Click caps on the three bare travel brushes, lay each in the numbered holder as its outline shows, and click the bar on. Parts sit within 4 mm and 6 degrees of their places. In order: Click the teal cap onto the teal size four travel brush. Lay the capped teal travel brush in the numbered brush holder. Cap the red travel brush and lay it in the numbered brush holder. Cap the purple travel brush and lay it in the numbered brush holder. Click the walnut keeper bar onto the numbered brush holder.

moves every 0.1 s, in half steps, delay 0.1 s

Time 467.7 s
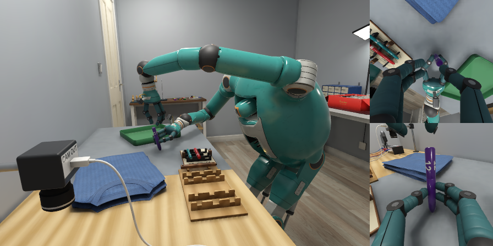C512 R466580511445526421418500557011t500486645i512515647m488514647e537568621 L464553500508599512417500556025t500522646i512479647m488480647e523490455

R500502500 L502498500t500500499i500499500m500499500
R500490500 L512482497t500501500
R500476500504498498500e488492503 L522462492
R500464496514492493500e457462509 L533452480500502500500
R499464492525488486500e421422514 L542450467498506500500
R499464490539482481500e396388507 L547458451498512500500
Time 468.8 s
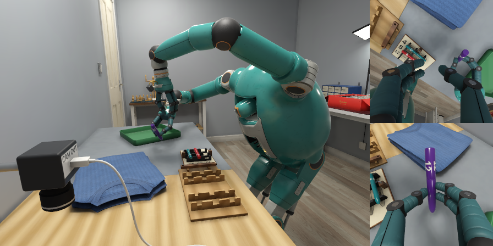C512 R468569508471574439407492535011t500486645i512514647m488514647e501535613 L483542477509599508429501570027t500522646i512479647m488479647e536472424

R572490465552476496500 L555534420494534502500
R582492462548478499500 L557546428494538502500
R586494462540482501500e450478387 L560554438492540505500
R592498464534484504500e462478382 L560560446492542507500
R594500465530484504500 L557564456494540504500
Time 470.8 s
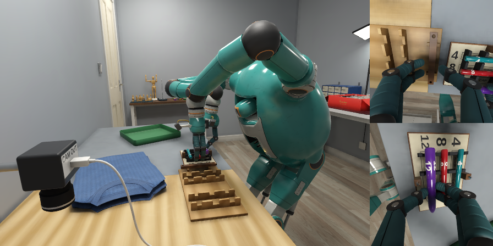C512 R518582487479598496403479487011t500486645i512514647m488514647e485521548 L510580448501600495486505599027t500522646i512479647m488479647e548485399

R500524500 L498532500
R500514500 L500516500
R500504500
L500502502
hold
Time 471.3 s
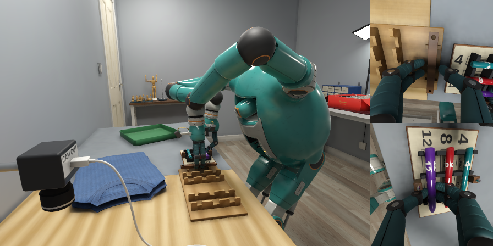C512 R518585487479598496403479487011t500486645i512514647m488514647e485523548 L510585448501600495486505599027t500522646i512479647m488479647e546487400

Rt500511496i500490496m500490496 Lt500495500i500506500m500505500
Rt500504499i500496499m500497499
Rt500499500i500501500m500501500 Lt500495500i500506500m500505500
Rt500498500i500502500m500502500 Lt500495500i500507499m500506500
Rt500497500i500504500m500503500 Lt500495500i500507499m500505500
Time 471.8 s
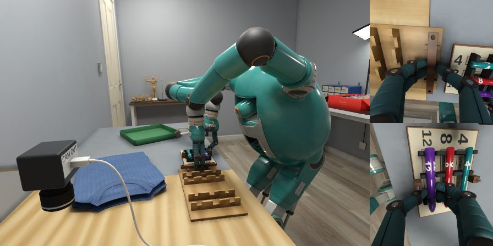C512 R518585488479598496403479487015t500484646i512516647m488516647e485523549 L510585448501600495486505599015t500517646i512485647m488484647e546487400

Rt500496500i500504500m500504500 Lt500495500m500506500
Lt500495498i500504499m500504499
Lt500485493i500511495m500511495
Lt500476487i500518491m500518491
Lt500474486i500520490m500520490
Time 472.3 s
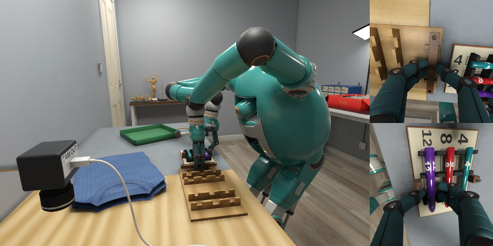C512 R518585488479598496403479487022t500480646i512519647m488519647e485523549 L510585448501600495486505599010t500515645i512487647m488487647e546487400

R500496500 Lt500474486i500521490m500520490
R502476502
R497454508500500498500 L500496500
R464444527500500496500 L500478500m500520491
R427444547502500494500 L501458508
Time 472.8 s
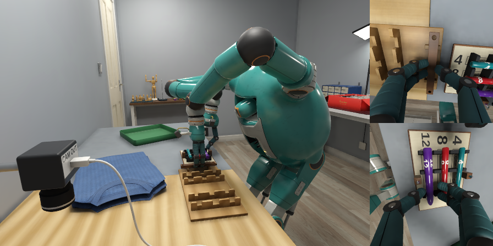C512 R515577490480598496403480487022t500480646i512520647m488519647e483518553 L510583448501600495486505599010t500514645i512488646m488487646e547486400

R408450561501500492500 L501448540
R398454567501500490500 L501446574500502500500
R401460573503500490500 L501448598e462464563
R403462577503500488500 L500454608500502500500
R410468583503500486500 L500476608
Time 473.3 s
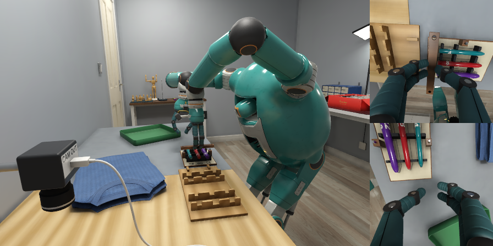C512 R489564509490600498401490487022t500480646i512520647m488519647e485508584 L510569468500600494487506599010t500514645i512488646m488487646e540477412

R418474584503500486500 L503502596
R436480567503498490500 L502524558
R457488547503498492500 L500538522502502500500
R479494521 L500530502
hold
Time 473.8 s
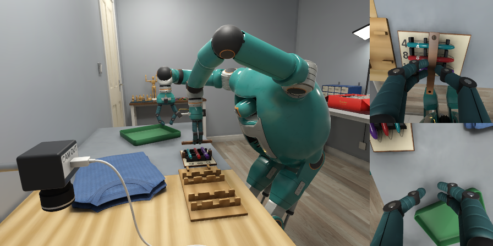C512 R475560525500600500401500486022t500480646i512520647m488519647e490506598 L510574482501600495488505599010t500514645i512488646m488487646e532481423

R500500500
hold
L500502498t500472484i500523489m500522489
L498516494500498502500t500470483i500525488m500524488e498500504
L497528492498496504500t500470482e496506502
Re500494502 L500528494498496504500i500525487e494508502
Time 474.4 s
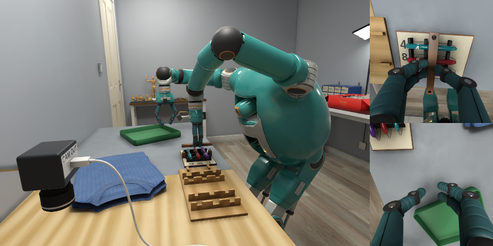C512 R475560525500600500401500486022t500480646i512520647m488519647e489506598 L510577481499600494487505599010t500514645i512488646m488487646e532482423

L502524498
L498518500
L498518500
L500518500
L500524500
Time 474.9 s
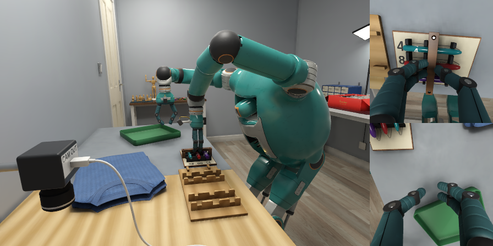C512 R475560525500600500401500486022t500480646i512520647m488519647e490505598 L510581481498600494486505599009t500513644i512487647m488486646e531484424

L502524498
L502522496
L502514496
L502506496
L502498498
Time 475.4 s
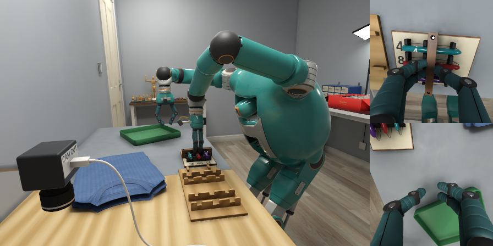C512 R475560525500600500401500486022t500480646i512520647m488519647e490505598 L510581481498600494486505599009t500512643i512486647m488485647e531484424

L500492498
L500492498
hold
hold
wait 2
L500496500
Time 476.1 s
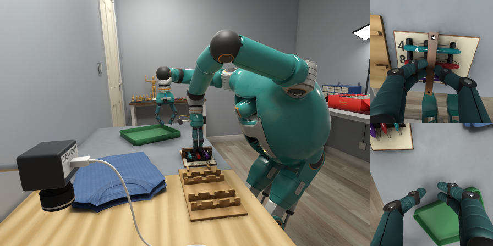C512 R475560525500600500401500486022t500480646i512520647m488519647e490505598 L510580481498600494486506599009t500512644i512486647m488486647e531483424

hold
L500502500
L500512500
L500518500
L500520500
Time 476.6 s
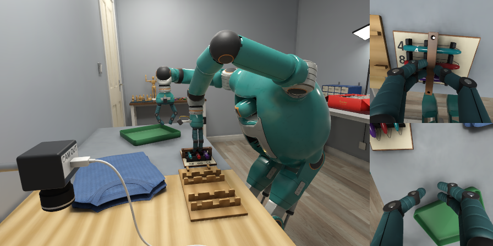C512 R475560525500600500401500486022t500480646i512520647m488519647e490505598 L510581481498600494486506599009t500512643i512486647m488485647e531484424

L502522500
L502528498
L502530498
L502528496
L502518496
L502508496
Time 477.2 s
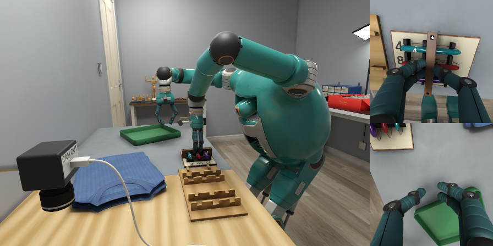C512 R475560525500600500401500486022t500480646i512520647m488519647e490505598 L510582481498600495486505599009t500511642i512485647m488484647e531485424

L502498496
L502490498
hold
L500496500
hold
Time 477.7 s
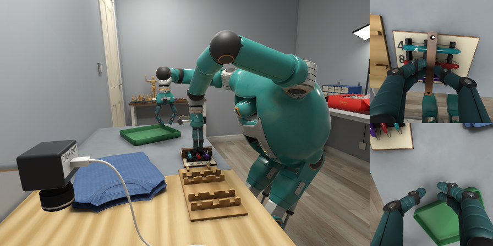C512 R475560525500600500401500486022t500480646i512520647m488519647e490505598 L510580481499600494486506599009t500511643i512485647m488485647e531484423

hold
L500502500t500485494i500514495m500514495
L500504500t500501500i500501500m500501500
Lt500501500i500499500m500499500
Lt500502500i500497500m500497500
Lt500502499i500496499m500496499
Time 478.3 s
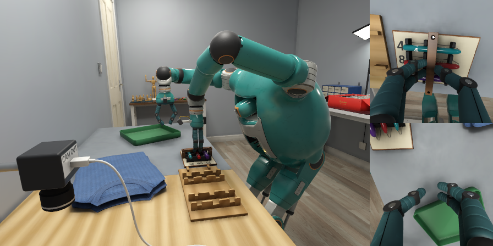C512 R475560525500600500401500486022t500480646i512520647m488519647e490505598 L510581481498600494486506599014t500514644i512484647m488483647e531484423

L500498500t500506500i500493499m500494499
L500480502502500500500t500508501i500495500e506484502
L499464508504502500500t500506502i500497500m500497500
L496470522512504499500
L494488534520504499500t500502501
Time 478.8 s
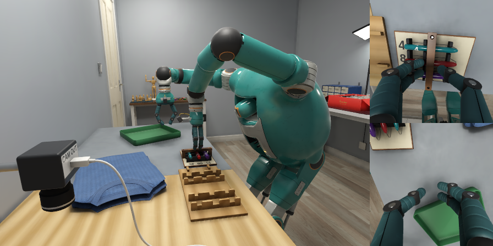C512 R475560525500600500401500486022t500480646i512520647m488519647e490505598 L510576482498600497487503599027t500522645i512478647m488478646e533481422

L496500524516502497500
L497500508
L500500502
hold
hold
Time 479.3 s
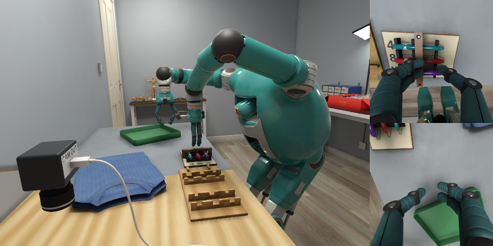C512 R475560525500600500401500486022t500480646i512520647m488519647e490505598 L509575487500600505488495599028t500523646i512478647m488478646e532483421

hold
L500510500
L500520500
L500524500
L500522500
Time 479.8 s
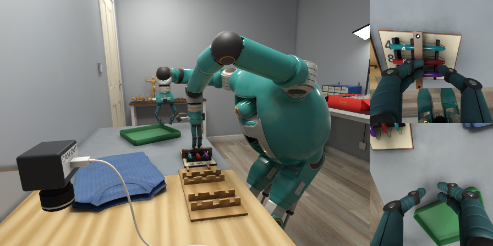C512 R475560525500600500401500486022t500480646i512520647m488519647e490505598 L509578487500600505488495599027t500523646i512479646m488479646e532485422

L500524500
L500530500i500498501
Li500497502m500498502
L500528502i500496503m500497503
Li500495504m500496504
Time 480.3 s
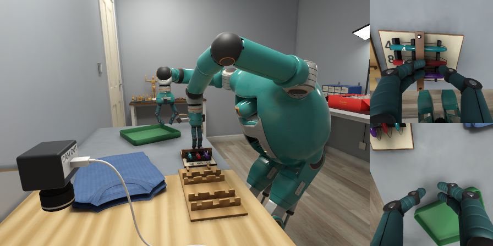C512 R475560525500600500401500486022t500480646i512520647m488519647e490505598 L509579486500600504488496599025t500523646i512481644m488480644e531485422

Li500494504
Lm500495505
L500528500i500493505
L500530496m500495505
L502532494i500493505
L501534492i500491504m500493505
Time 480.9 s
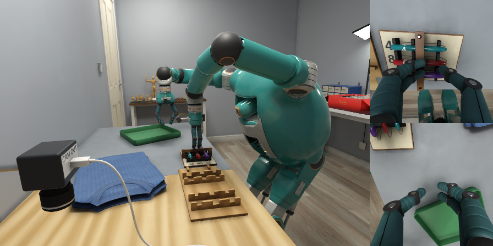C512 R475560525500600500401500486022t500480646i512520647m488519647e490505598 L509578486499600504488496599024t500523646i512482645m488481645e531485422

hold
Li500488505m500490505
Li500486505m500489506
Li500485505m500488506
Li500484505m500487506
L501536492i500484505m500486506
L501536488i500483504m500486505
L501538484i500482504m500485505
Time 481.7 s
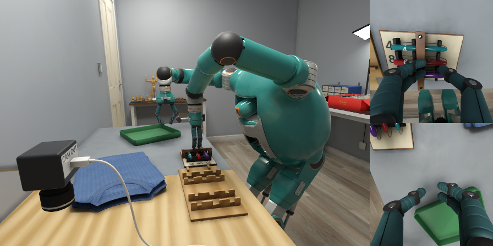C512 R475560525500600500401500486022t500480646i512520647m488519647e490505598 L509578486499600504488496599024t500523646i512483646m488482646e532485421

L503538482i500481505m500483506
Li500479505m500482506
Li500477505m500480506
Li500475505m500478506
Li500474505m500477506
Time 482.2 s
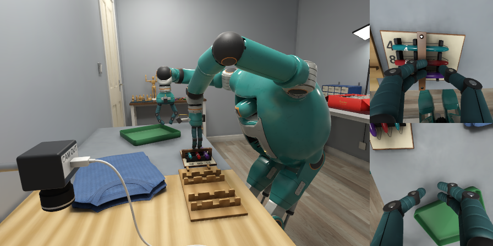C512 R475560525500600500401500486022t500480646i512520647m488519647e490505598 L510578485499600505488495599022t500523646i512484645m488484645e532485420

L501534488i500473505m500476506
L501526490i500472505m500475506
L500516494i500471505m500474506
L500508498i500472504m500474505
L500500496498500500500i500474503m500475504e500490506
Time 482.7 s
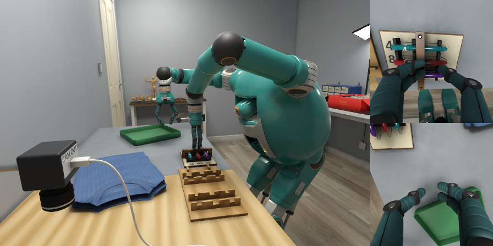C512 R475560525500600500401500486022t500480646i512520647m488519647e490505598 L509578486500600505488495599028t500523646i512477647m488479647e532485421

L501494490496500500500i500479502
L503488486494500498500i500499500m500487501
L504490478488500499500i500517498m500511498
L504496474486500499500i500522497m500519496
L503500482490500499500i500517497m500519496
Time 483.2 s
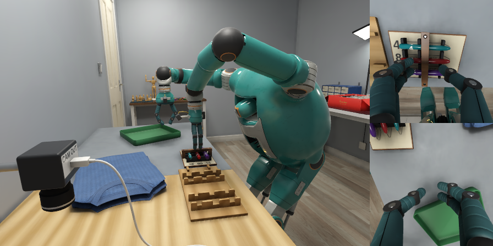C512 R475560525500600500401500486022t500480646i512520647m488519647e490505598 L510575482500600498488502599042t500523646i512465649m488463650e533481422

hold
hold
hold
L500512502t500498499i500502499m500502499
L500524500t500490497i500507498m500507498
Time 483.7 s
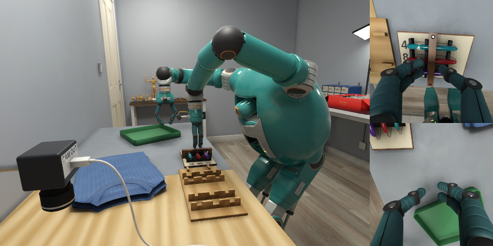C512 R475560525500600500401500486022t500480646i512520647m488519647e490505598 L510575480501600495488505599029t500523646i512477647m488477647e532482422

L500528500t500496499i500503499m500502499
L500524500t500489497i500508498m500508498
Lt500504501i500499501m500499501
L500504500t500497500i500503500m500503500
Lt500507503i500497502m500497502
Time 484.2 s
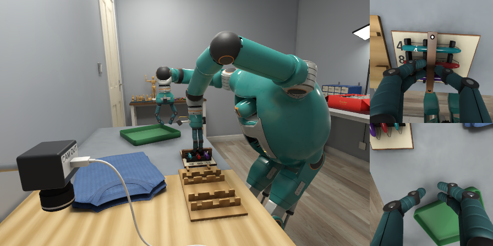C512 R475560525500600500401500486022t500480646i512520647m488519647e490505598 L510581480501600495488505599016t500516644i512483645m488483645e531484423

Lt500504502i500498501
Lt500499501i500502501m500502501
Lt500495500i500505500m500505500
hold
Lt500495500i500505500m500505500
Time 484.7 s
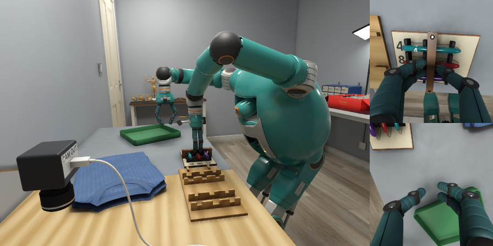C512 R475560525500600500401500486022t500480646i512520647m488519647e490505598 L510581480501600495488505599015t500516646i512484647m488484647e531484423

Lt500499500i500501500m500501500
Lt500492497i500507498m500506498
Lt500485493i500513495m500512495
Lt500479489i500517492m500517492
L500500500
L500496500t500480490i500517493m500517493
L500492500
hold
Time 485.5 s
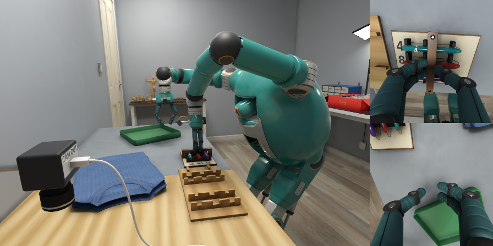C512 R475560525500600500401500486022t500480646i512520647m488519647e490505598 L510580480501600495488505599010t500513645i512486646m488486646e531484423

hold
hold
L500502500
L500506500
L500506500
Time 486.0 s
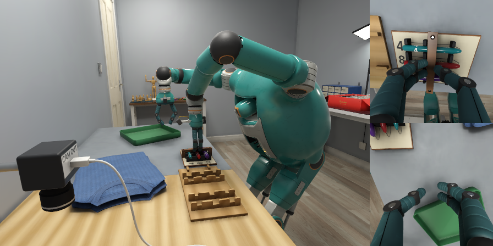C512 R475560525500600500401500486022t500480646i512520647m488519647e490505598 L510581480501600495488505599010t500513645i512486647m488486646e531484423

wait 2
Lt500490496i500509497m500509497
Lt500500501i500501500m500501500
Lt500502500i500499500m500499500
Lt500503500i500497500m500497500
Lt500503499i500496499m500496499
Lt500507500i500493500m500493500
Lt500508500i500495500m500495500
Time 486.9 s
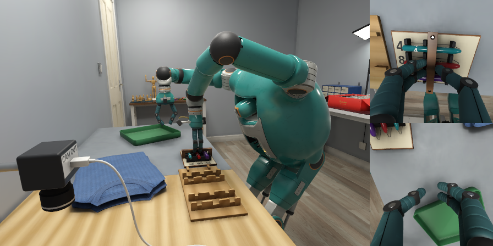C512 R475560525500600500401500486022t500480646i512520647m488519647e490505598 L510581480501600495488505599019t500517645i512481646m488481646e531485423

Lt500507500
Lt500506500
hold
L500486500t500500501
L500460500
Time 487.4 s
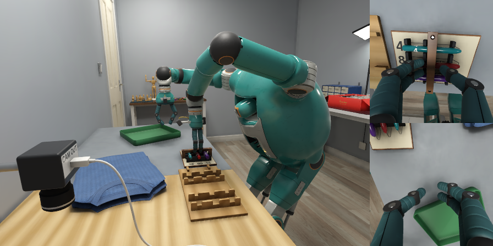C512 R475560525500600500401500486022t500480646i512520647m488519647e490505598 L510580480501600495488505599030t500525645i512478647m488478646e531484423

L500436500
L502424500t500499500e524454492
L502424498e526452494
L500432500
L500452500
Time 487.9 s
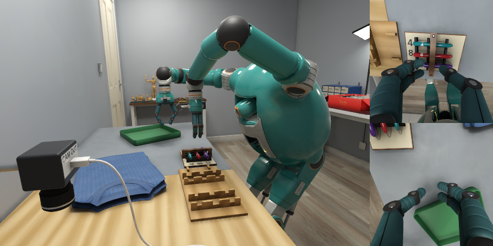C512 R475560525500600500401500486022t500480646i512520647m488519647e490505598 L510561480501600495488505599028t500524646i512478647m488478646e537473420

hold
hold
hold
L500500500
hold
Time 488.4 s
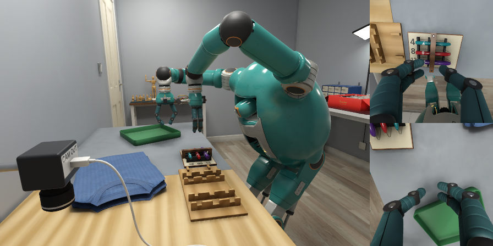C512 R475560525500600500401500486022t500480646i512520647m488519647e490505598 L510558480501600495488505599028t500523646i512478647m488478646e538472420

hold
hold
hold
hold
hold
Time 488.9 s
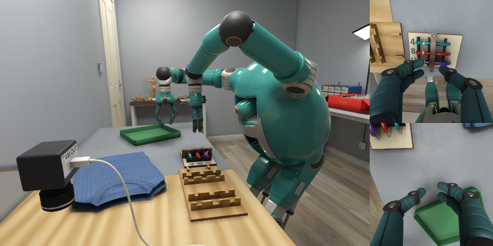C512 R475560525500600500401500486022t500480646i512520647m488519647e490505598 L510558480501600495488505599028t500523646i512478647m488478646e538472420

done
